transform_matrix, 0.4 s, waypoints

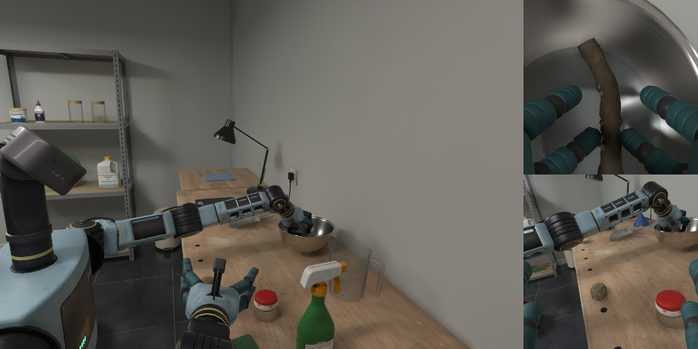R 376 -67 217, 26 96 -7, 95 -27 -15, 112, tips 19 -66 131, 19 66 131, -19 66 131, -19 -66 131. L 776 404 79, 64 31 -70, 76 -40 51, 42, tips 19 29 131, 19 -29 131, -19 -15 130, -19 15 130. Camera 293 -595 545, 29 93 -23, 96 -29 2
right matrix: 0.160 0.953 0.257 0.376 0.030 -0.265 0.964 -0.067 0.987 -0.146 -0.071 0.217; gripper: 0.112; thumb: 0.019 -0.066 0.131; index: 0.019 0.066 0.131; middle: -0.019 0.066 0.131; ring: -0.019 -0.066 0.131
left matrix: 0.122 0.760 0.638 0.776 0.861 -0.401 0.313 0.404 0.494 0.511 -0.704 0.079; gripper: 0.042; thumb: 0.019 0.029 0.131; index: 0.019 -0.029 0.131; middle: -0.019 -0.015 0.130; ring: -0.019 0.015 0.130

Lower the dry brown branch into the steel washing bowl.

right matrix: 0.159 0.953 0.257 0.376 0.031 -0.265 0.964 -0.067 0.987 -0.146 -0.071 0.217
left gripper: 0.047; thumb: 0.019 0.033 0.131; index: 0.019 -0.033 0.131; middle: -0.019 -0.019 0.130; ring: -0.019 0.018 0.130
